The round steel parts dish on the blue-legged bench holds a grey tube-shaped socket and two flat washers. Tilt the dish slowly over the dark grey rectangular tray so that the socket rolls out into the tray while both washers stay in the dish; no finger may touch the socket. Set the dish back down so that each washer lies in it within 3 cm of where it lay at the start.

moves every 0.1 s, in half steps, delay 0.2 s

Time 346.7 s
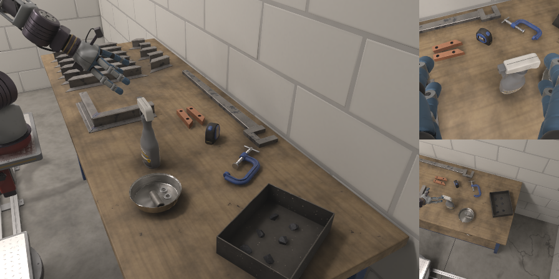C534 R433607503576563515519501402126t518426647i518574647m482574647r482426647e308523523

hold
R500494500
R497482499e496482495
R495466498e493464488
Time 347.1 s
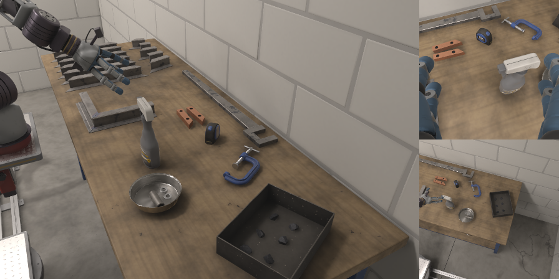C534 R433607503576563515519501402126t518426647i518574647m482574647r482426647e307523523

R495452498e491454484
R500448500e489456485
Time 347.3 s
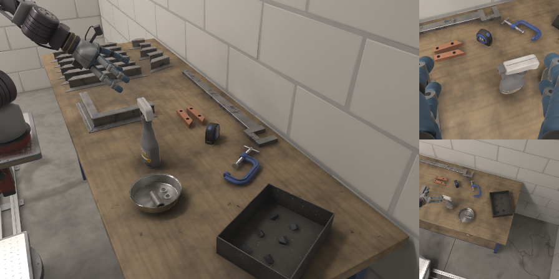C534 R432602502576563515519501402126t518426647i518574647m482574647r482426647e306520522

R499450498e491458484
R500458500e495458483
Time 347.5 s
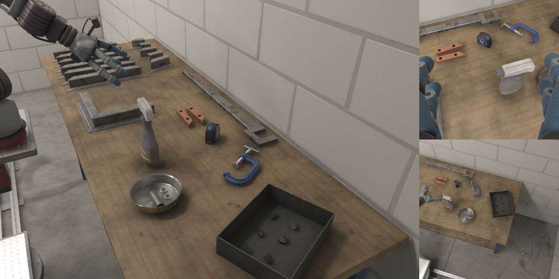C534 R432597502576563515519501402126t518426647i518574647m482574647r482426647e305515521

R500462500e497458482
R503464503e498458481
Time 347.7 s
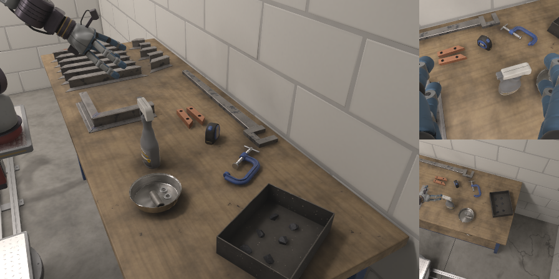C534 R432593502576563515519501402126t518426647i518574647m482574647r482426647e304510519

R505474502e506458478
R505490502
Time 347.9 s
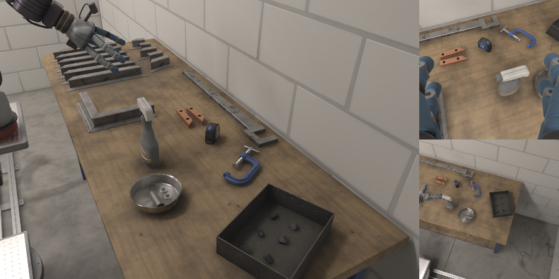C534 R432589502576563515519501402126t518426647i518574647m482574647r482426647e304506517

hold
hold
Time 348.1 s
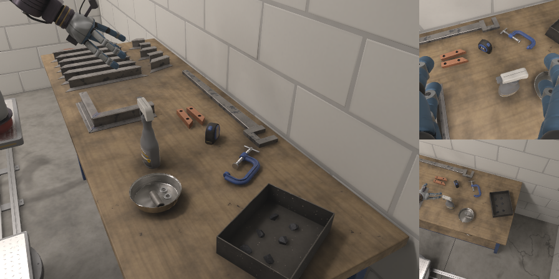C534 R433587502576563515519501402126t518426647i518574647m482574647r482426647e305503515

R497496499
hold
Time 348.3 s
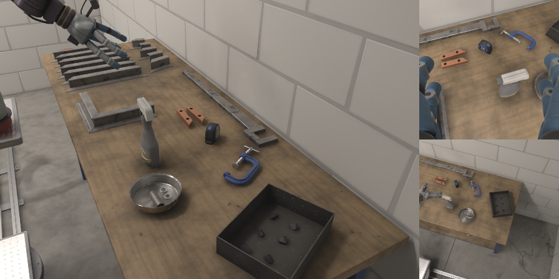C534 R433588503576563515519501402126t518426647i518574647m482574647r482426647e305503515

hold
B500496499
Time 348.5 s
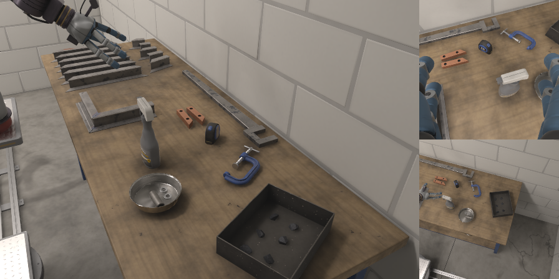C534 R433587503576563515519501402126t518426647i518574647m482574647r482426647e305503515

B500489499
B500482498
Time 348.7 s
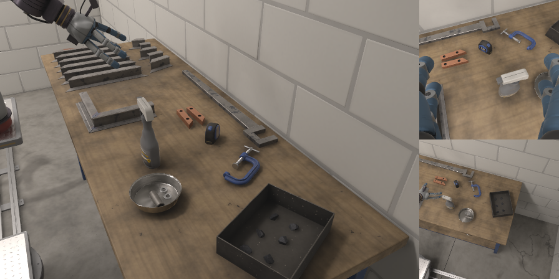C534 R433587502576563515519501402126t518426647i518574647m482574647r482426647e305503515

B500475497
B500469496
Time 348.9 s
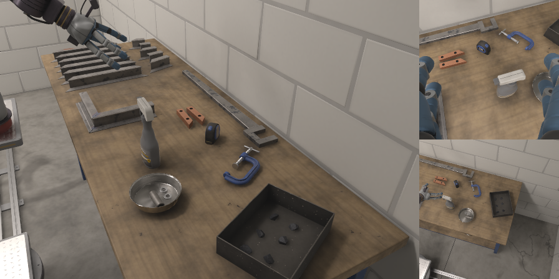C534 R435587499576563515518501402126t518426647i518574647m482574647r482426647e307503512

B500463496
B500457495
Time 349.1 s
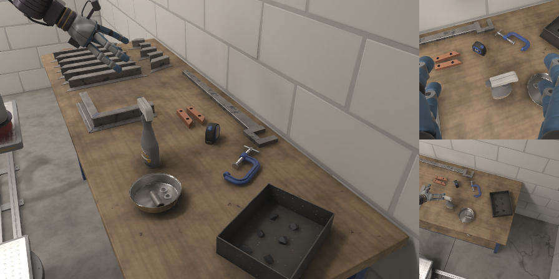C534 R438587492576563514518501402126t518426647i518574647m482574647r482426647e310503506

B501451495
B501447494
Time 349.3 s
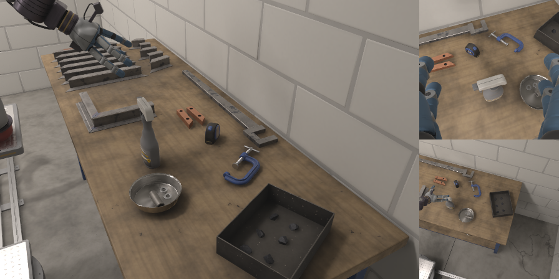C534 R442587483577563514517501401126t518426647i518574647m482574647r482426647e315503497

B501443493
B502438492
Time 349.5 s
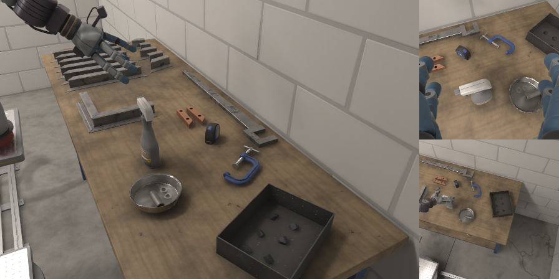C534 R448588471577563513516501401126t518426647i518574647m482574647r482426647e320503487

B502434492
B502432492
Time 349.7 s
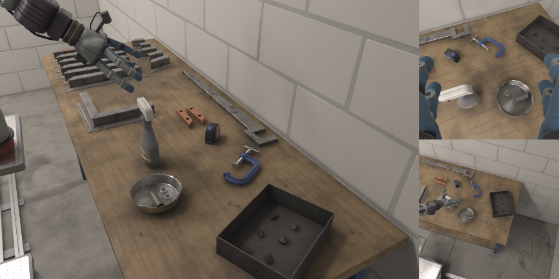C534 R456587453577563512515501401126t518426647i518574647m482574647r482426647e327503474

B503430492
B504428492
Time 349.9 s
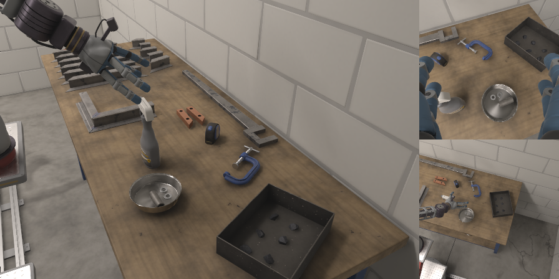C534 R461587442577563511514501401126t518426647i518574647m482574647r482426647e334503461

B504427492
B504427492
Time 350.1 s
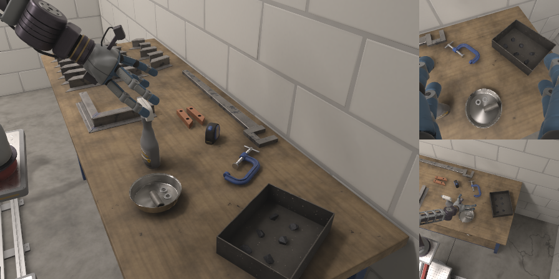C534 R470587422577563510512501401126t518426647i518574647m482574647r482426647e341503446

B505427491
B505428491
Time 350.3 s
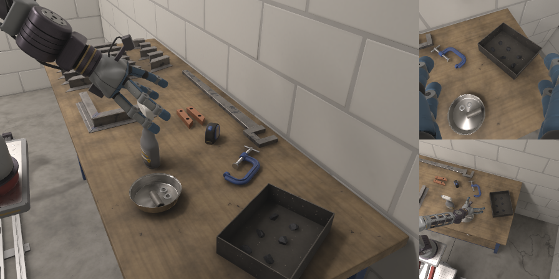C534 R475587410577563509511501401126t518426647i518574647m482574647r482426647e349503431

B506429492
B506432492
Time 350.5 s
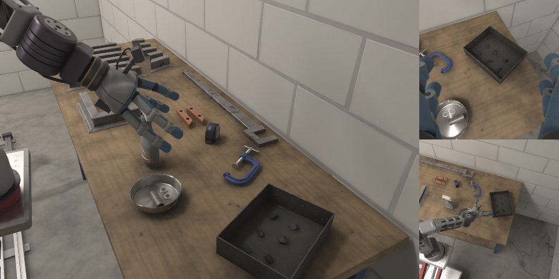C534 R483587393577563508510501401126t518426647i518574647m482574647r482426647e356503417

B506435492
B506438493
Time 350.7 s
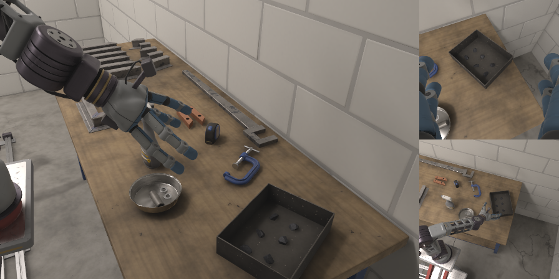C534 R490588378577563508509501400126t518426647i518574647m482574647r482426647e364503403

B506442494
B506446494
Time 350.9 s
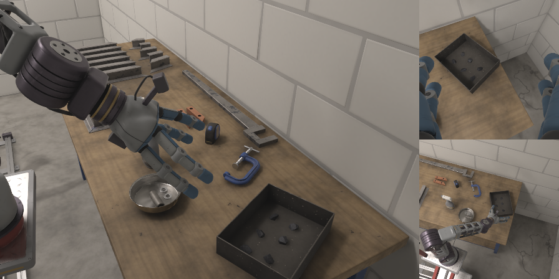C534 R497587360577563507508501400126t518426647i518574647m482574647r482426647e370503390

B506451494
B505456495
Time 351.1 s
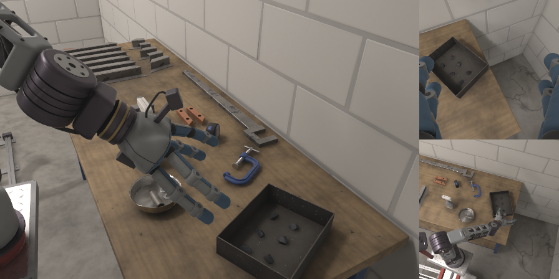C534 R501587352577563506507501400126t518426647i518574647m482574647r482426647e376503379

B504462496
B504469496
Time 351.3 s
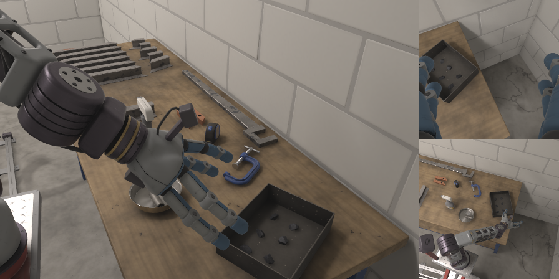C534 R507587339578563505506501400126t518426647i518574647m482574647r482426647e380503370

B504475497
B503481498
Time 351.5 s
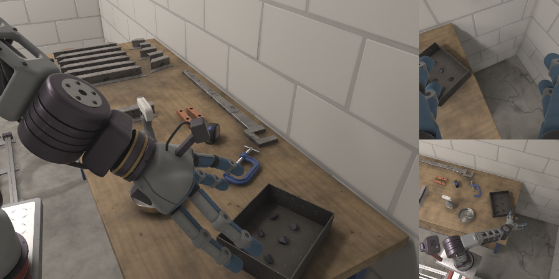C534 R509587334578563505506501400126t518426647i518574647m482574647r482426647e384503363

B501487498
hold
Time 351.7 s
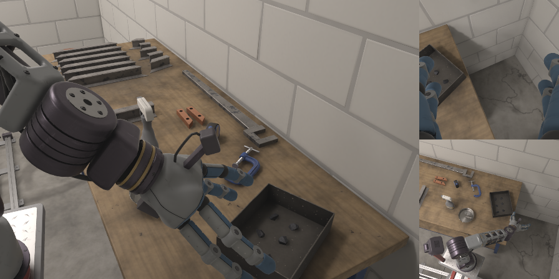C534 R511587329578563505505501400126t518426647i518574647m482574647r482426647e386503359

hold
hold
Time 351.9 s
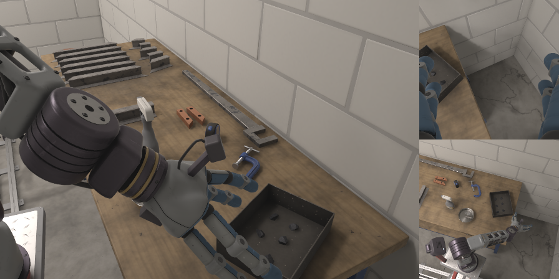C534 R512587327578563504505501400126t518426647i518574647m482574647r482426647e387503358

hold
hold
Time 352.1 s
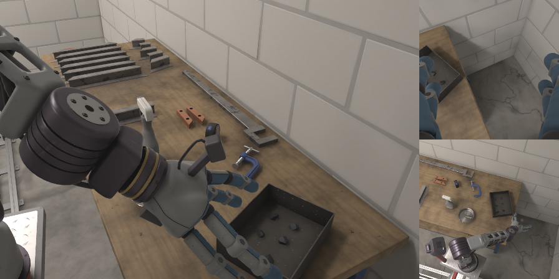C534 R511587328578563504505501400126t518426647i518574647m482574647r482426647e386503358

R505502509504502500500t500503500i500497500m500497500r500502500
R515506521510506501500t500506500i500494500m500494500r500506500
R524514539517512501500t500509500i500491500m500491500r500509500
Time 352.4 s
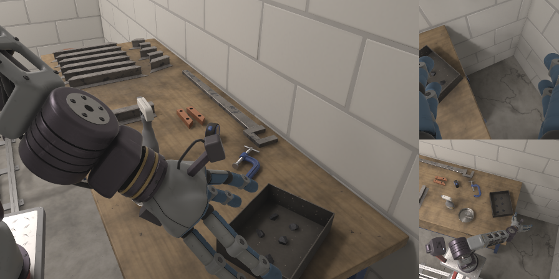C534 R512588329578563505504503400126t518428647i518572647m482572647r482428647e387503358

R530518557524516502500t500510500i500491500m500491500r500510500
R530524569528518504500t500509500i500490500m500490500r500510500
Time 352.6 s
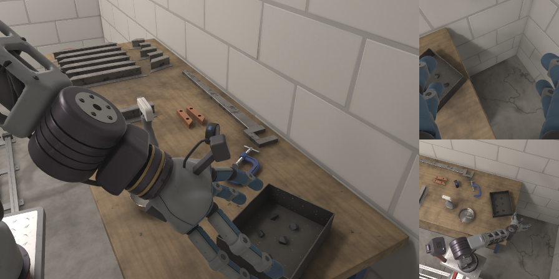C534 R514589332578563505500508400119t518433647i518567647m482567647r482433647e388503357

R527528572529518506500t500507500i500490500m500490500r500510500
R519532575529518506500t500505500i500489500m500489500r500511500
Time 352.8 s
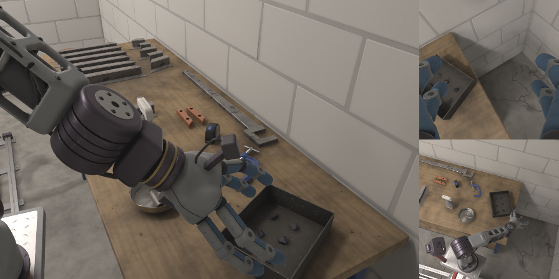C534 R518592341577564507491521403103t518441647i518559647m482559647r482441647e391503356

R513534576528518509500t500505500i500489500m500489500r500511500
R506536576527520510500t500506500i500489500m500489500r500511500
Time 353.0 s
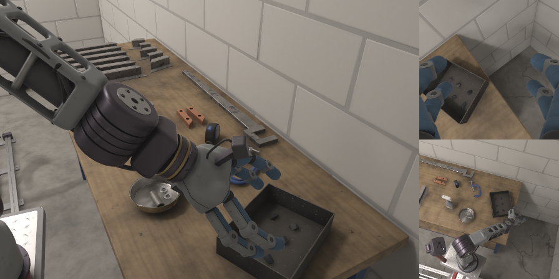C534 R520596350576565508484531406093t518444647i518553647m482553647r482448647e394503356

R502538576527520510500t500507500i500489500m500489500r500511500
R496540575525520511500t500508500i500489500m500489500r500511500
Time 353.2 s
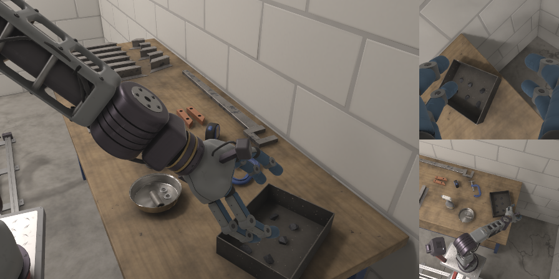C534 R521600358574567509475539411082t518448647i518546647m482546647r482454647e397503357

R489542574524520513500t500508500i500489500m500489500r500511500
R482544574524522513500t500509500i500489500m500489500r500511500
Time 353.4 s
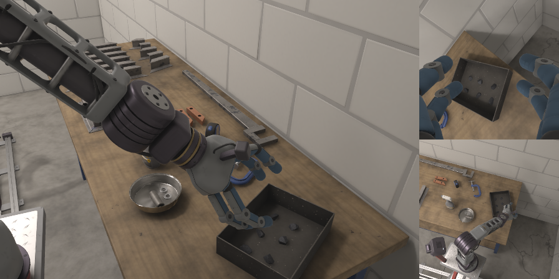C534 R520604366572569509467546417070t518453647i518539647m482539647r482461647e399504357

R479544573523522514500t500509500i500489500m500489500r500511500
R473546572520522514500t500509500i500493500m500493500r500506500
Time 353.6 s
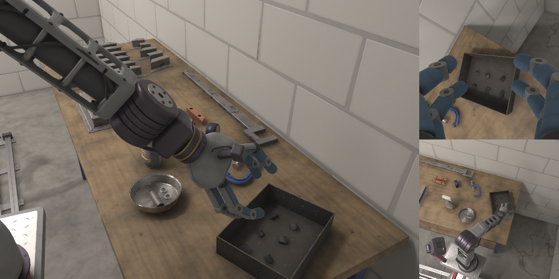C534 R518609374569571509458551425058t518459647i518533647m482533647r482467647e402504359

R467548569518522515500t500509500i500494500m500494500r500506500
R460548569518524515500t500510500i500495500m500495500r500505500
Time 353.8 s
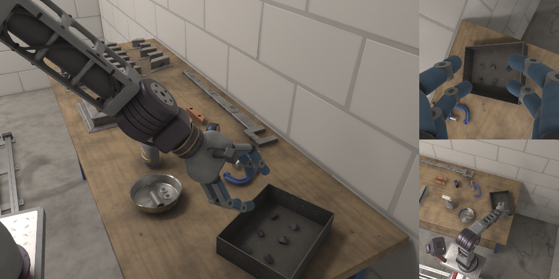C534 R515614381566574508449553433048t518464647i518528647m482528647r482472647e404504360

R456548566518526515500t500506500
R452548564515526514500t500506500
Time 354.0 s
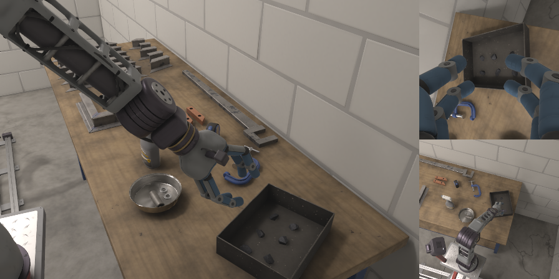C534 R512618387564577508442554439041t518469647i518526647m482526647r482474647e406505363

R448548561514526515500t500504499i500496499m500496499r500504499
R445548559511526514500t500508498i500489497m500489497r500511497
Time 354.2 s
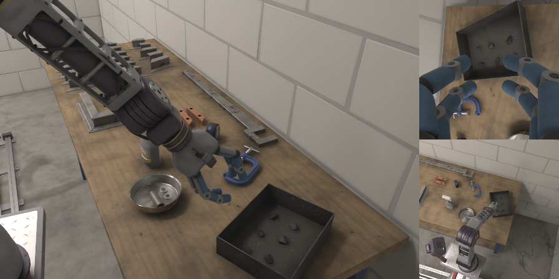C534 R506623394561579506434554449036t518473647i518524647m482524647r482476647e408505365

R442546556510528513500t500502500i500501500m500501500r500499500
R440542555510530513500
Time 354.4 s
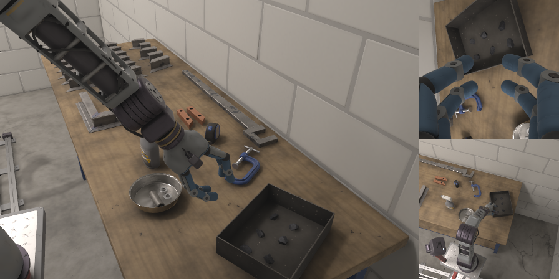C534 R500628400557582503426553458028t518476646i518520646m482520646r482480646e409506369

R437542554507530512500
R435540555506530510500r500498500
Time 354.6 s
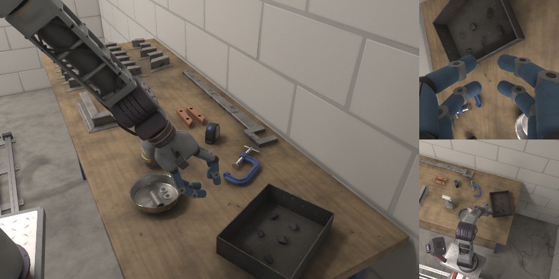C534 R494633406554584500420551469029t518477647i518521646m482521646r482478646e411507373

R435538555505532509500
R436536557504532507500
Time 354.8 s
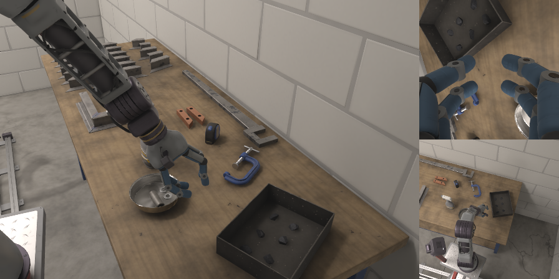C534 R487637412550586496415549479031t518477647i518524647m482524647r482476647e412508377

R436532560505532504500
R435530563504532502500
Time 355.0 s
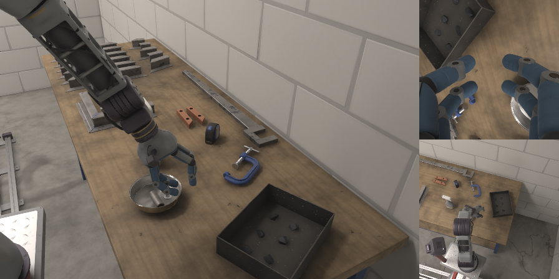C534 R480641418548587491412547491031t518477647i518524647m482524647r482477646e412509383

R434528565503532501500
R436526569503532498500
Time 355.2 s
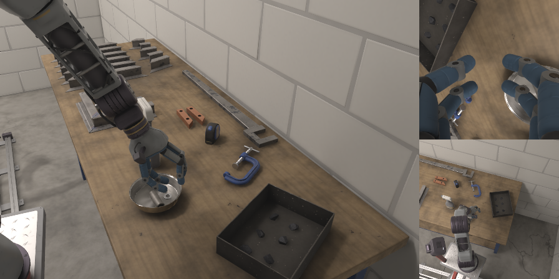C534 R473644424546588487412547502032t518477647i518524647m482524647r482477646e412511390

R435524570505530497500
R431524572506528494500
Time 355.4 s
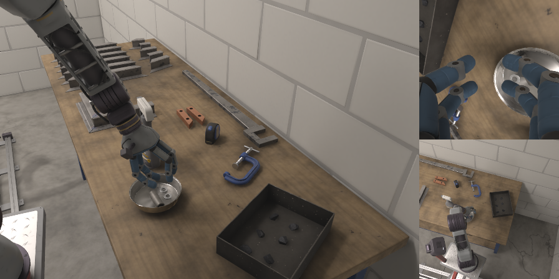C534 R466647431545587482413548513032t518477647i518524647m482524647r482476646e411513397

R429522573506528494500
R430522570506526494500
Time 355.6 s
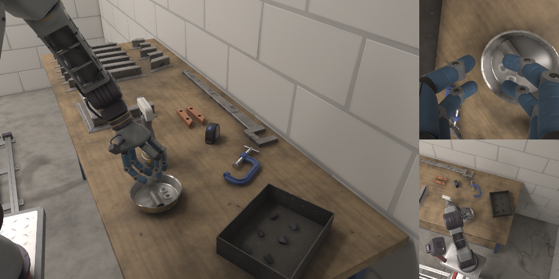C534 R459649439545587479416549523032t518476647i518524647m482524647r482476646e409516404

R432522565506524494500
R437520554504520495500
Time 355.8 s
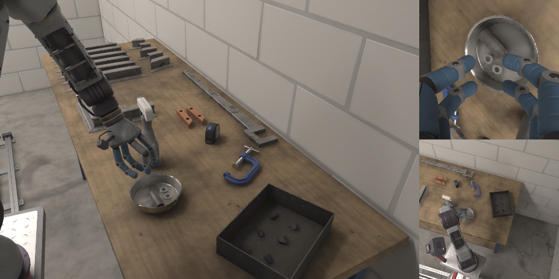C534 R451651446545586476420551533032t518476647i518524647m482524647r482476646e406519411

R449516543502516496500
R464510529503510498500
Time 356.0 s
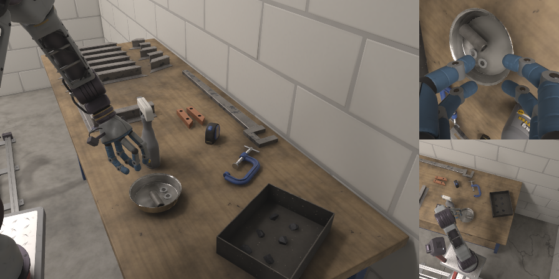C534 R444653453545585474425552540032t518476647i518524647m482524647r482476646e403522417

R477506516502506499500
R490504506
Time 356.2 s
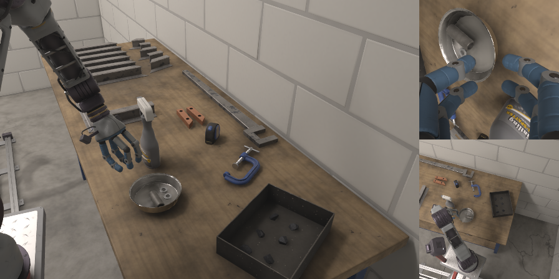C534 R440655456545585472427553543032t518476647i518524647m482524647r482476646e400524420

R498502501500500500500
hold
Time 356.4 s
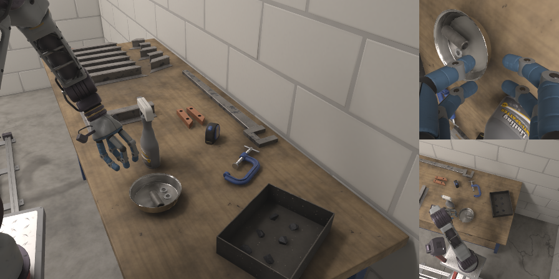C534 R438655457545585472428553544032t518476647i518524647m482524647r482476646e400525421

hold
R509506495
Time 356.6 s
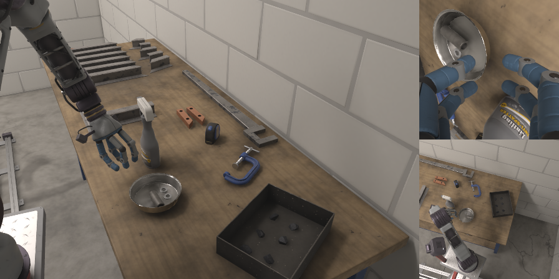C534 R439655457545585472428553544032t518476647i518524647m482524647r482476646e400525421

R516514488
R522524482
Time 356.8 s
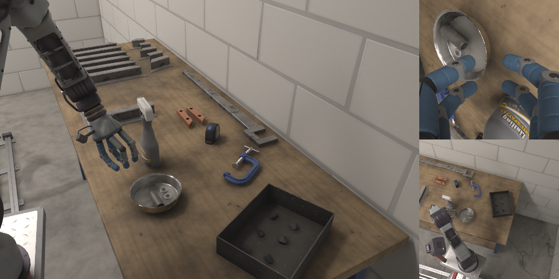C534 R440656456545585472428553544032t518476647i518524647m482524647r482476646e400525421

R525532480
R528540481
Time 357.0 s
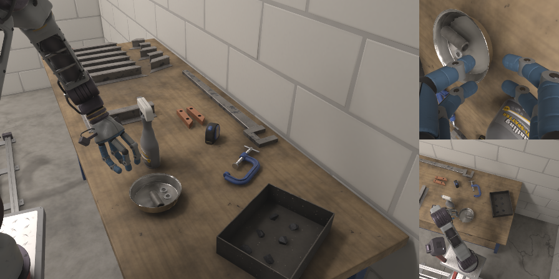C534 R441658454545585472428553544032t518476647i518524647m482524647r482476646e402526422

R523544484
R518542487
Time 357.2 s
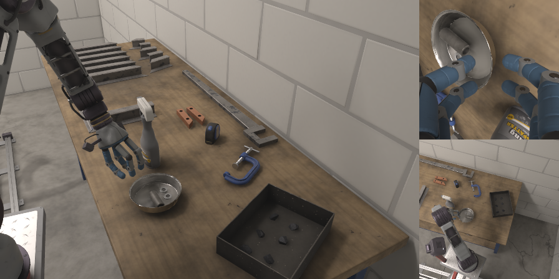C534 R444662452545585472428553544032t518476647i518524647m482524647r482476646e404528423

R513538490
R509528495
